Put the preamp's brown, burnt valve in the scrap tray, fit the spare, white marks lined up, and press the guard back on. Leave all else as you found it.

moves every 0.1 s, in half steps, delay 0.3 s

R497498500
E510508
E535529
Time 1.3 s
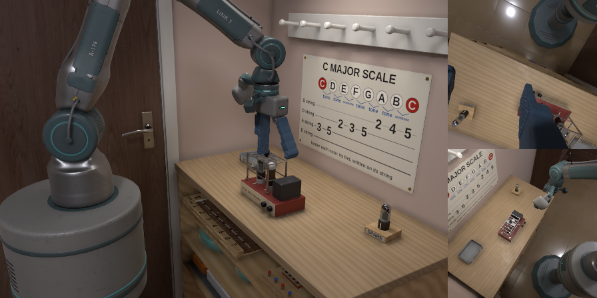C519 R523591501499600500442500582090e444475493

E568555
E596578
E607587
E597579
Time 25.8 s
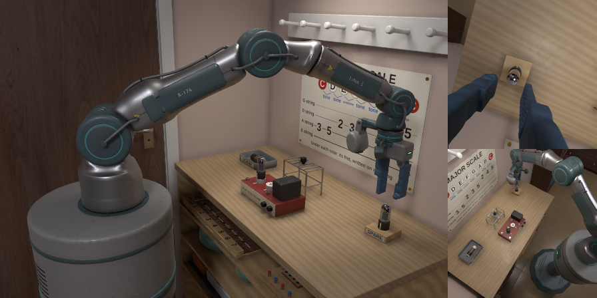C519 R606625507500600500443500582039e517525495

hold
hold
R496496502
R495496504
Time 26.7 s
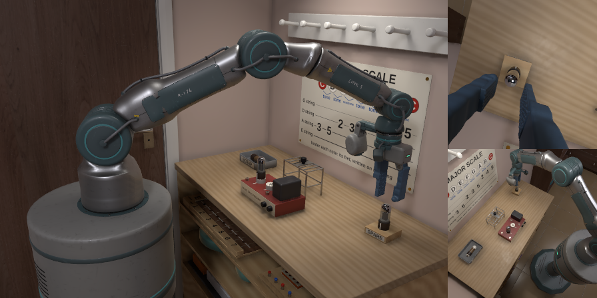C519 R606625507500600500443500582039e517525495

R498540492
R499542497
R498538499
R499530497
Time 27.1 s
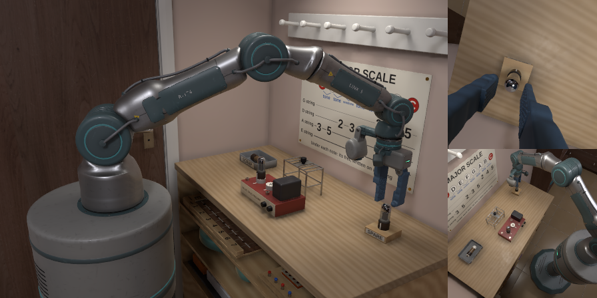C519 R606631506500600500444500583036e519528495

R499514497
hold
hold
R496496499498500499464
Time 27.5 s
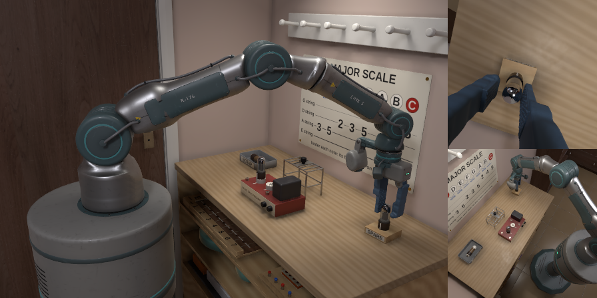C519 R606637506500600500444500583036e520531495

hold
R497496501
hold
hold
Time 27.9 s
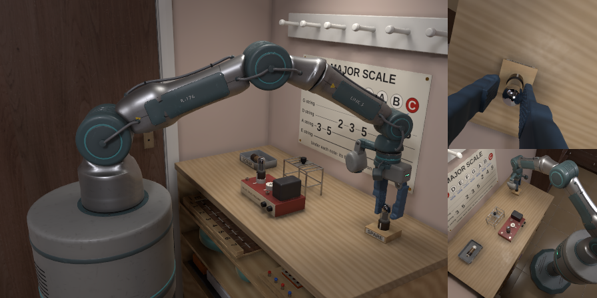C519 R606638505500600499444500583029e520532495

hold
hold
hold
R497478501
R496456502
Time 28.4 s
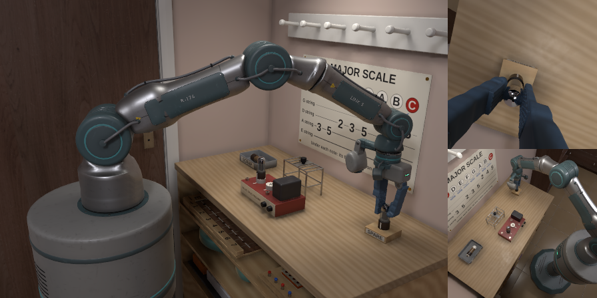C519 R606638505500600499444500583025e520532495

R491434503
R483420508
R472408517
R460404526
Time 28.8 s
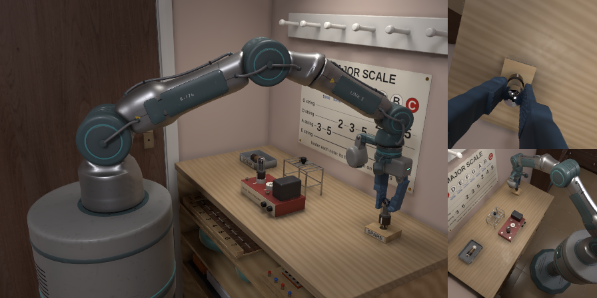C519 R606632506500600499444500583025e519530495

R450406534
R442414540
R429434548502502501500
R420454555
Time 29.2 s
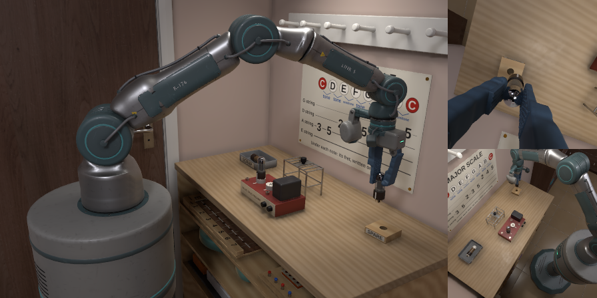C519 R599611511501600499444501583025e510513496

R414474560499504502500
R410488563499504502500
R408496564499504502500
R408496562502504501500
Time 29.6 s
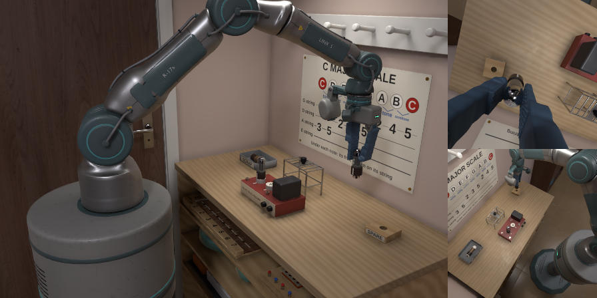C519 R585601520501600500445501583025e500502499

R408496563502506501500
R410498562
R411498563499504502500
R410498563499504502500
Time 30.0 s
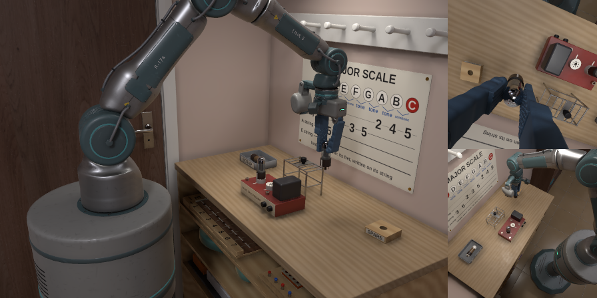C519 R566601534501600499448501585025e489492504

R408496562501504503500
R410502562502504501500
R422526553502504501500
R438554542
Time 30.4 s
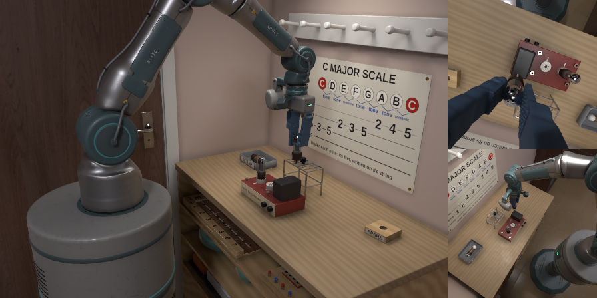C519 R548601547500600498450502587025e478486509

R466574525501502503500
R488578510
R498564499
R497542496501500498500
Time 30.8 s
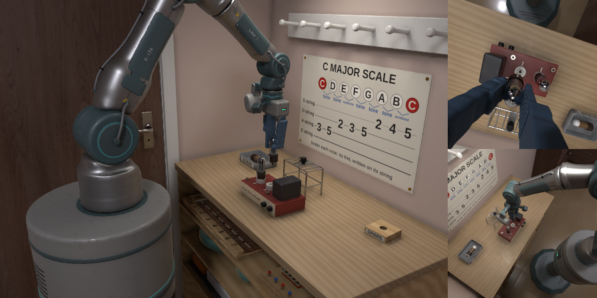C519 R533611558499600498453501588025e473486516

R497518496
hold
hold
hold
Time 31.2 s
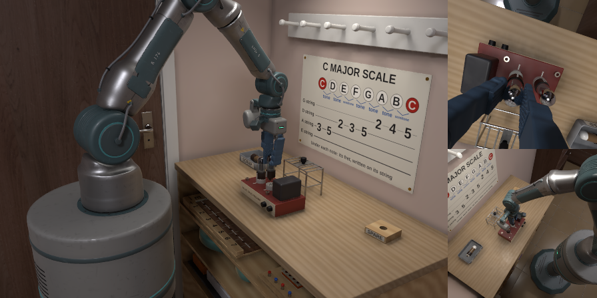C519 R532621558499600498453501588025e477490519

hold
R501498498
R502498496
hold
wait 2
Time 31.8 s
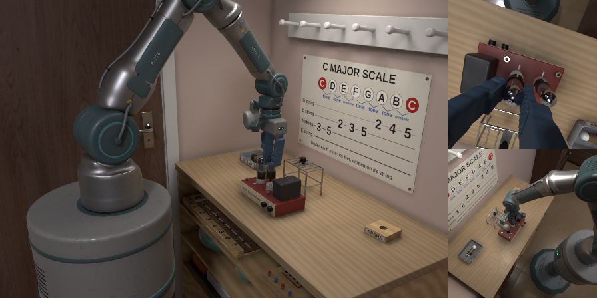C519 R533622558500600499453501588025e478490519

R498498499
R498500499
R498504499
R498506499
R496508498
R496510498
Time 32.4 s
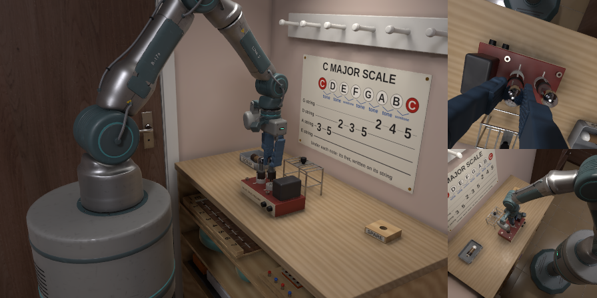C519 R533622558500600499453501588025e478490519

R498510499
R498510499
R498508499
R498510499
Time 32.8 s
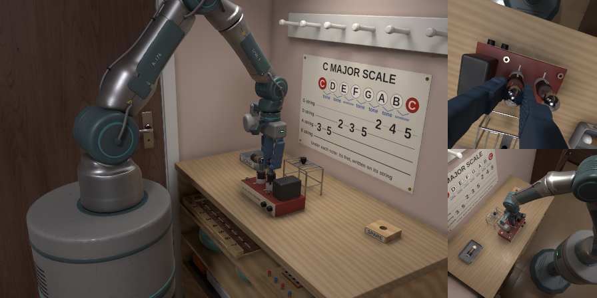C519 R533624558499600498453501588025e479491520

R498512499
R498514499
R498516499
R498520499
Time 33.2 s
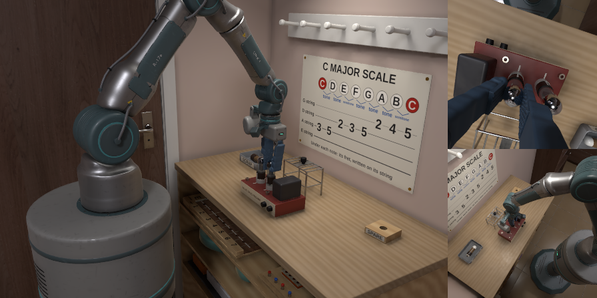C519 R533626558500600498453501588025e480492521

R499522497
R496520498
R496526498
R496530500
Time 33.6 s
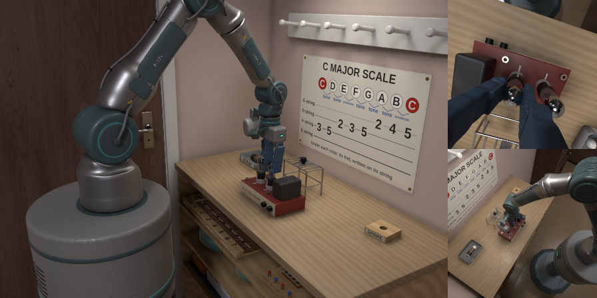C519 R533628558500600498453502588025e481493521

R500498500500500500500
R497498501
R497498501502500501500
hold
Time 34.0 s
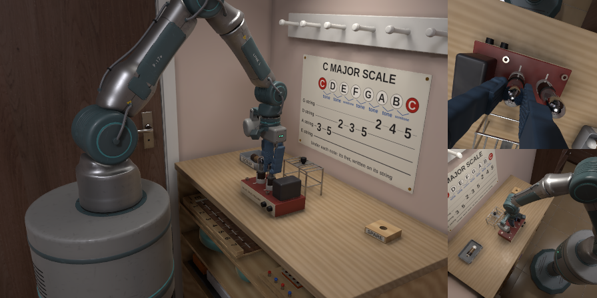C519 R533628558501600498453502588025e481493522

hold
hold
R496496500502500501500
hold
R496494500
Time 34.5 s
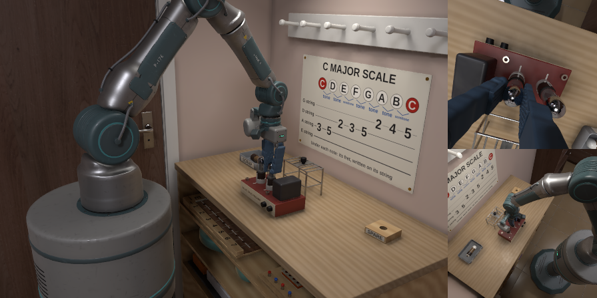C519 R533628558500600498453502588025e481493521

hold
hold
R496496500500500500510
R496498500
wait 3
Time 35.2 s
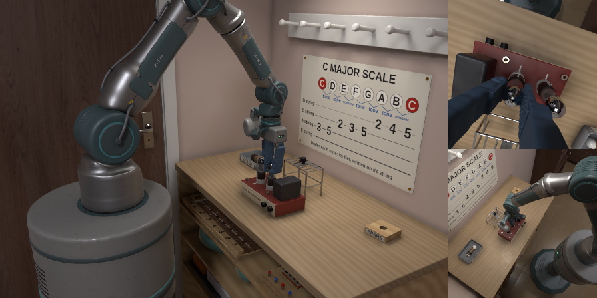C519 R533628558500600498453502588025e480493521

hold
R498498499
hold
hold
R497496501
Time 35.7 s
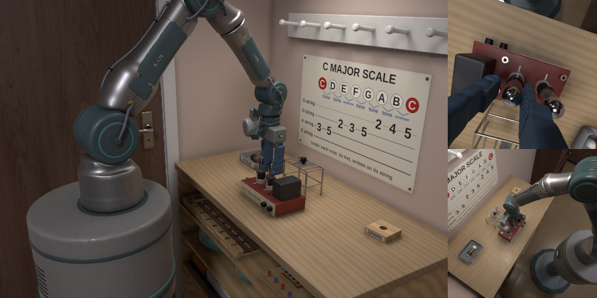C519 R533628558500600498453501588035e480493521

R495492504
R496476503
R499458502
R507436504
R519424512502500501503
R546442529
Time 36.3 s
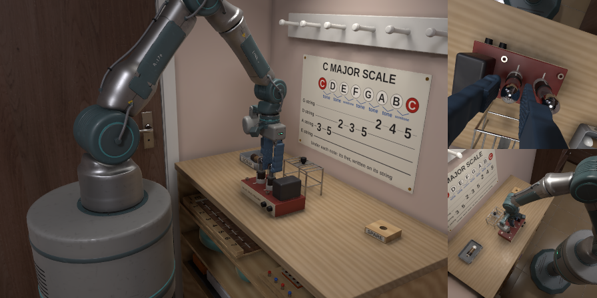C519 R533623558500600498453501588035e478491520

R570472546500500500505
R585494557
R585500557
R579506551503500499500
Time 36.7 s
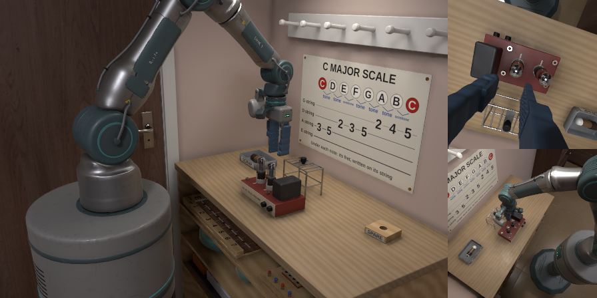C519 R539612563500600499453501588040e477489518

R571516545
R549524531
R526528516
R506518506502500496500
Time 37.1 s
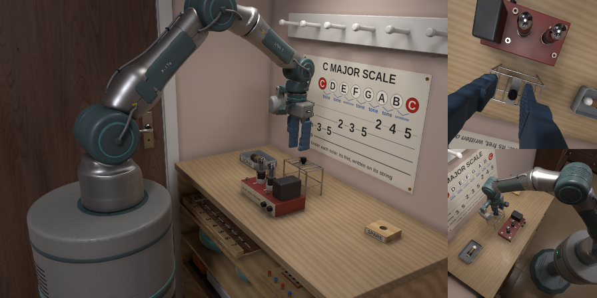C519 R557613575499600499453500588040e488501526

hold
hold
hold
R500518496500500500495
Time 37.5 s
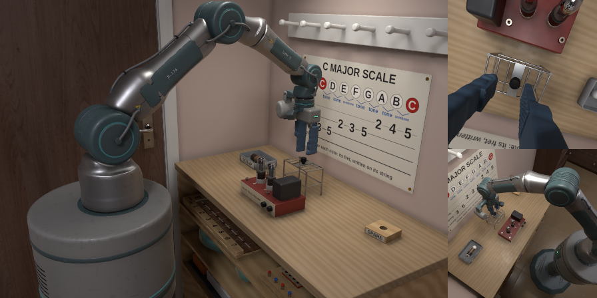C519 R563618578500600500453500588040e493509529

R501538494
R502546492
R503536495
R500520496
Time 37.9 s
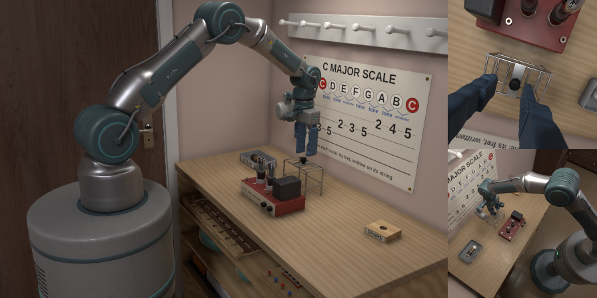C519 R563621578500600500453500588040e494510530

R497506496
hold
R498496499500500500465
hold
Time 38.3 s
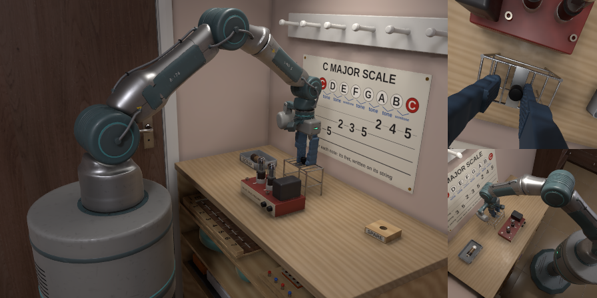C519 R563628577500600500453500588035e496513531

hold
hold
hold
hold
